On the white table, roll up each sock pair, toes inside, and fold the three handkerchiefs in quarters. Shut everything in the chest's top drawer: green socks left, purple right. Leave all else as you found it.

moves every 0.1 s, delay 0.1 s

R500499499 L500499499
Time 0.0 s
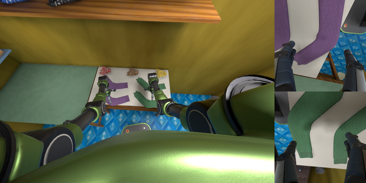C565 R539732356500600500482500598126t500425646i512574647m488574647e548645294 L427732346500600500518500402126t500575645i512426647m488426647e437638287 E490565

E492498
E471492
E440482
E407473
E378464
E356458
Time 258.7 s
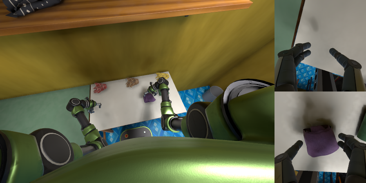C562 R534720356490599498597510520095t500443645i512556646m488555646e554650276 L405706314500600500585500553050t500534645i512467646m488467646e445652238 E489563

R501516498
R501510498
hold
hold
hold
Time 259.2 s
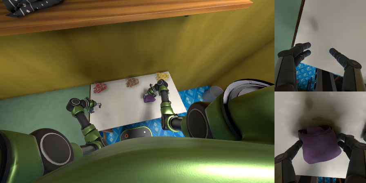C562 R534725355490599498597510520095t500443645i512556646m488555646e554650276 L405706314500600500585500553050t500534645i512467646m488467646e445652238 E489563

hold
Rt500501500i500498500m500498500
Rt500510500i500490500m500490500
R500499500t500513500i500487500m500487500
Rt500512500i500487500m500487500
Rt500512500i500487500m500487500
Rt500512500i500488500m500488500
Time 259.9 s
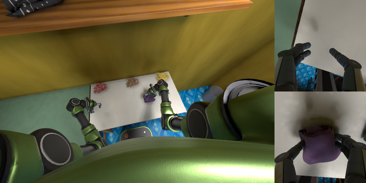C562 R534725355490599498597510520070t500456645i512542646m488542646e554650277 L405706314500600500585500553050t500534645i512467646m488467646e445652238 E489563

R500500499t500512500i500488500m500488500
Rt500512500i500488500m500488500
Rt500504500i500497500m500497500
Rt500514497i500490498m500490498
Rt500523492i500483495m500483495
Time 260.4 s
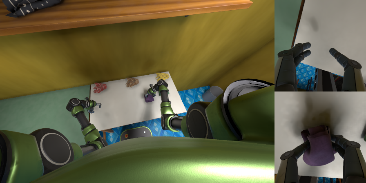C562 R534725355490599498597510520042t500470645i512528646m488529646e554650277 L405706314500600500585500553050t500534645i512467646m488467646e445652238 E489563

Rt500524491i500481495m500480495
Rt500516494i500485496
Rt500506499i500492499m500492499
R500500500t500502501i500496500m500496500
Rt500500502i500499501m500498501
Rt500499502i500500501m500499501
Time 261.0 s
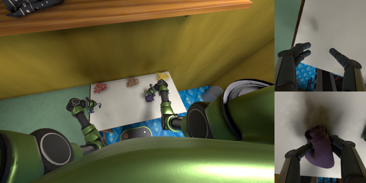C562 R534725356490599498597510520017t500483643i512517645m488518646e554650277 L405706314500600500585500553050t500534645i512467646m488467646e445652238 E489563

R501500499t500499501
Rt500500501i500499500m500499500
Rt500500501i500499500
R500500499m500499500
Rt500500501
Ri500499500
R500501499
Rt500501499
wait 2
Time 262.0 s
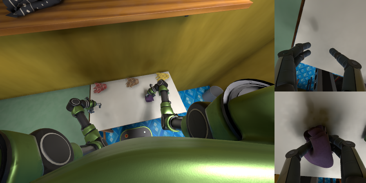C562 R534726356490599498597510520021t500481645i512518646m488519646e554650277 L405706314500600500585500553050t500534645i512467646m488467646e445652238 E489563

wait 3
R500498499
R499495499
R497491499
R496488498
R494486498
R493486497m500499500
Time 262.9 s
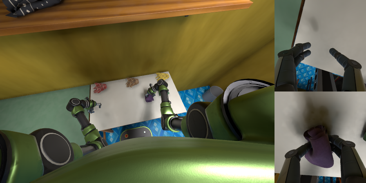C562 R533723355490599498597510520021t500480645i512519646m488519646e554650276 L405706314500600500585500553050t500534645i512467646m488467646e445652238 E489563

R491486497500500501500
R490487497
R488488497
R487489497
R486490497
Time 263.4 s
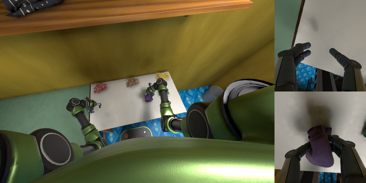C562 R529718354489599498597511520021t500480645i512519646m488519647e553651274 L405706314500600500585500553050t500534645i512467646m488467646e445652238 E489563

R486491497
R486492496
R485494496
R484496496
R484499495
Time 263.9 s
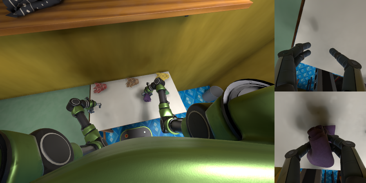C562 R524715353489599498597511520021t500480645i512519646m488519647e553651273 L405706314500600500585500553050t500534645i512467646m488467646e445652238 E489563

R484501495
R485503496
R486505496
R487506496
R489506497
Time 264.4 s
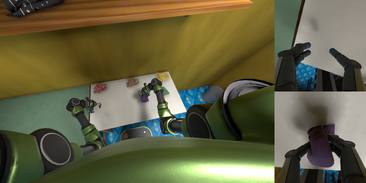C562 R517716352489599498597511520021t500480645i512519646m488519647e552651272 L405706314500600500585500553050t500534645i512467646m488467646e445652238 E489563

R492505498
hold
R498501499
hold
hold
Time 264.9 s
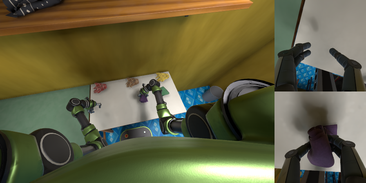C562 R515718351489599498597511520021t500480645i512519646m488519647e552651272 L405706314500600500585500553050t500534645i512467646m488467646e445652238 E489563

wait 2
L500502499
R501498499e500507499 L500507499e500507500
Re500514499 L500513499e500514500
Re500520498 L501518499e500520500
Re500522499 L501520499e500522500
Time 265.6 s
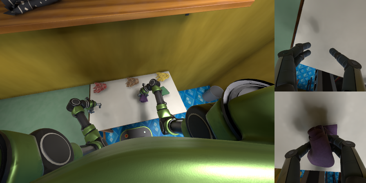C562 R515714351489599498597511520021t500480645i512519646m488519647e552651271 L405707314500600500585500553050t500534645i512467646m488467646e445652238 E489563

R500499500e500522499 L501520499e500522500
Re500521500 L500519499e499521501
R500500499 L500515499e499517501
L500510500e499511501
hold
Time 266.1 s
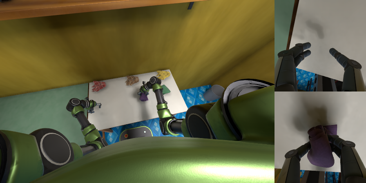C562 R515707351489599498597511520021t500480645i512519646m488519647e552651271 L405706314500600500585500553050t500534645i512467646m488467646e445652238 E489563

hold
hold
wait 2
R501500500500500502500
R501500500500500505500
R502500500499500510500
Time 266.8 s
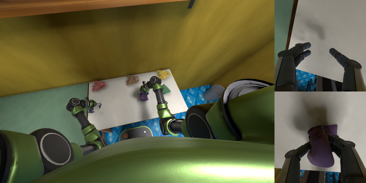C562 R515707352487599498597513520021t500480645i512519646m488519647e552651271 L405706314500600500585500553050t500534645i512467646m488467646e445652238 E489563

R503500499498500514500
R504501499498500518500
R504502500497500519500
R504502500497500520500
R505502500498501520500
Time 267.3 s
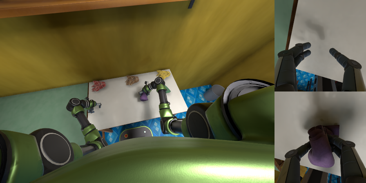C562 R515707352465594494592535519021t500480645i512518646m488519647e553651273 L405706314500600500585500553050t500534645i512467646m488467646e445652238 E489563

R505503500498501520500
R506504500498501520500
R507505500498501520500
R509506500498501520500
R510507500497501520500
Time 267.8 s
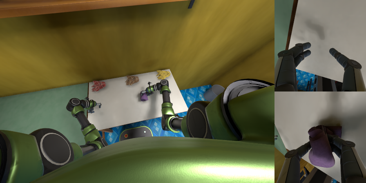C562 R517709352441580492578560517021t500480645i512518646m488519647e555650277 L405706314500600500585500553050t500534645i512467646m488467646e445652238 E489563

R511508501498501520500
R511508502498501519500
R511508502498501516500
R510506501498501513500
R508504500499501509500
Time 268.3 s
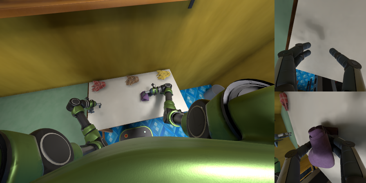C562 R521711353423563490561578513021t500480645i512518646m488519647e559648287 L405706314500600500585500553050t500534645i512467646m488467646e445652238 E489563

hold
hold
hold
hold
R502500500500500495500t500500501
R503500500501500489500t500494501i500506501m500506501 L500499499
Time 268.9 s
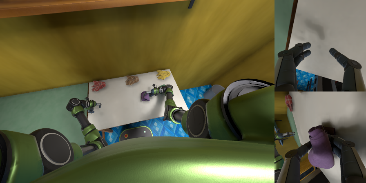C562 R522712353420559491558580513021t500480645i512518646m488519647e560647289 L405706314500600500585500553050t500534645i512467646m488467646e445652238 E489563

R504500500502499483500t500483501i500518501m500517501
R505499500503499481500t500476500i500525500m500524500
R505499500503499482500t500480499m500521499
R506499501503499485500i500514499m500516499
R506501501502499488500i500512499m500515499
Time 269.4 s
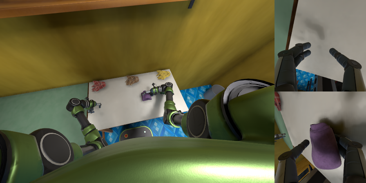C562 R524712354436577492575564516066t500455646i512539647m488538646e558649282 L405706314500600500585500553050t500534645i512467646m488467646e445652239 E489563

R507502501501499490500i500511499m500514499
R506502501501500491500i500510499m500513499
R506502500501500492500i500510500m500513500
R506502500501500491500i500510500m500513500
R507502500501499491500m500513500
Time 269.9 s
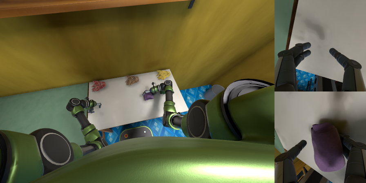C562 R526712354446584493582554518072t500454645i512544646m488543646e557650280 L405706314500600500585500553050t500534645i512467646m488467646e445652239 E489563

R507502501500499491500m500513500
R507502501500499491500
R506502501500499491500i500506501
R506501500501500491500m500510500
R506500500501500491500i500503501
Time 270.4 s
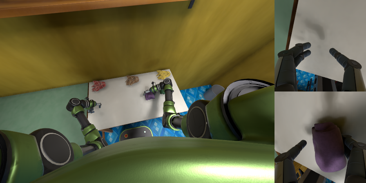C562 R529712355458590493588543519077t500454645i512549646m488548646e556650279 L405706314500600500585500553050t500534645i512467646m488467646e445652239 E489563

R506500500501500491500m500506500
R504500499501499493500i500500501m500503500
R502499499i500497500m500501500
Ri500495499m500495500
Ri500495499m500493500
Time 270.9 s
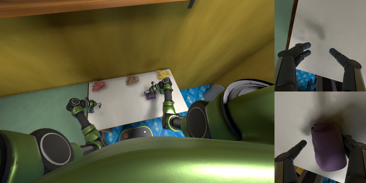C562 R531713355467594494592534520079t500454645i512548647m488552646e555650277 L405706314500600500585500553050t500534645i512467646m488467646e445652238 E489563

R500499500500500500500m500493500
hold
hold
hold
hold
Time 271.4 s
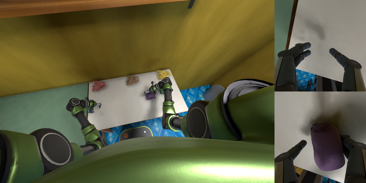C562 R531713355467594494592534520075t500454645i512546646m488546646e555650277 L405706314500600500585500553050t500534645i512467646m488467646e445652238 E489563

R501501499500500496500t500494500i500506500m500505500
R503503500500501491500t500486500i500514500m500514500
R504504500501501487500t500484500i500516500m500515500
R505504500502501485500t500489500i500511500m500511500
R505504500503500486500
R505503500503500487500
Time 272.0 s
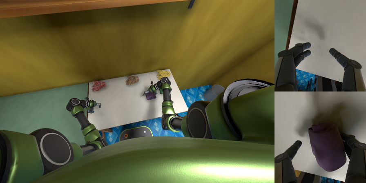C562 R532714355480598496596520520106t500438646i512561647m488561647e554650276 L405706314500600500585500553050t500534645i512467646m488467646e445652238 E489563

R505502500502500488500
R505500500502500489500
R504497500502500490500
R503493500502500491500
R502487499
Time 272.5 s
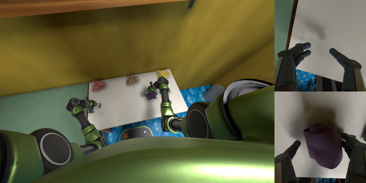C562 R534714356496600499598504520108t500437646i512562647m488562647e553651274 L405706314500600500585500553050t500534645i512467646m488467646e445652238 E489563

R501481499
R501475499
R500470501
R499471506
R498474513
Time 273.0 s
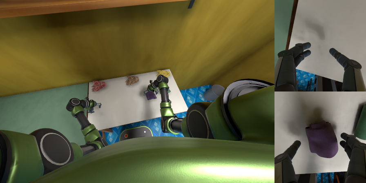C562 R535706356500600500598500520108t500437646i512562647m488562647e553651274 L405706314500600500585500553050t500534645i512467646m488467646e445652238 E489563

R496479520
R496483522
R497489517
hold
hold
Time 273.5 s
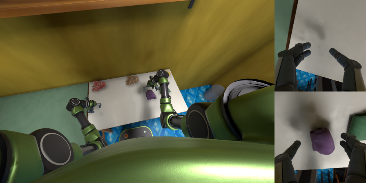C562 R533699363500600499598500520108t500437646i512562647m488562647e553649281 L405706314500600500585500553050t500534645i512467646m488467646e445652238 E489563

hold
hold
hold
L505496506501500500500t500495500i500504500m500505500
L511492514502500500500
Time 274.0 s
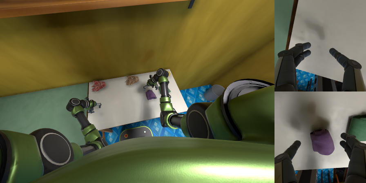C562 R533698364500600499598500520108t500437646i512562647m488562647e553649281 L405706314500600500585500553048t500533645i512468646m488468646e445652238 E489563

L519486527505500500500i500504500
L527482538506500499500t500495499i500504500m500503500
L534480547508500499500t500499500i500502500m500501500
L538480552509500499500t500501500
L540481554510500499500
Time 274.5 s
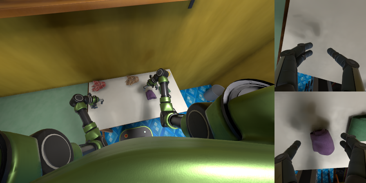C562 R533699364500600499598500520108t500437646i512562647m488562647e553649281 L415700329501600508585495553039t500528645i512472646m488472646e443652241 E489563

L541484555510500498500
L543488555510500498500
L544491556510500498500
L544495556509500498500
L544499556508500498500
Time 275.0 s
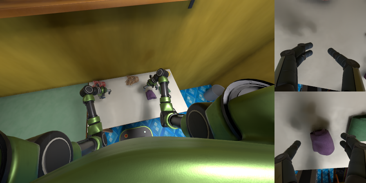C562 R533699363500600499598500520108t500437646i512562647m488562647e553649281 L430695350502598519584488552040t500529645i512472646m488472646e442651250 E489563

L544502555508500497500
L545505555507501497500
L545509554507501497500
L545511553507501497500
L543514551506500497500
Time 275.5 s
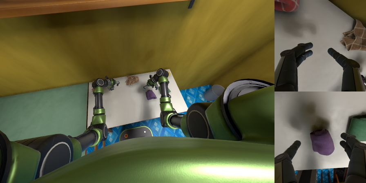C562 R533699363500600499598500520108t500437646i512562647m488562647e553649281 L448697373505596528584481550040t500529645i512472646m488472646e442648264 E489563

L541515547506500497500
L533514539505500498500
L525512529
L515507517503501499500
hold
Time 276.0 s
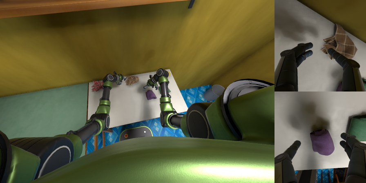C562 R533699363500600499598500520108t500437646i512562647m488562647e553649280 L462703390508594534584475549040t500529645i512472646m488472646e444643277 E489563

L502501501
hold
hold
hold
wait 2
L499499499
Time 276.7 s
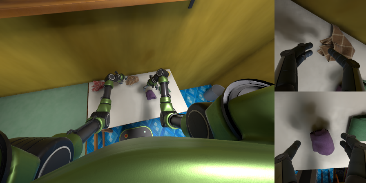C562 R533699363500600499598500520108t500437646i512562647m488562647e553649281 L463703391509593535584474548040t500529645i512472646m488472646e445643277 E489563

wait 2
Lt500502501i500497501m500497501
Lt500513503i500487503m500487503
Lt500527504i500475504m500473504
Lt500536501i500463500m500461500
Lt500532497i500466497
Lt500521496m500480496
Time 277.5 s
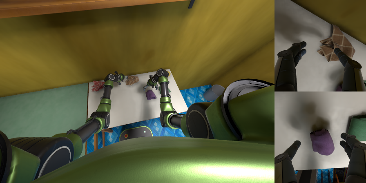C562 R533699363500600499598500520108t500437646i512562647m488562647e553649281 L463703391509593535584474548113t500565648i512436649m488435649e445643277 E489563

Lm500491497
hold
hold
Lt500492500i500508500m500508500
Lt500488500i500512500m500512500
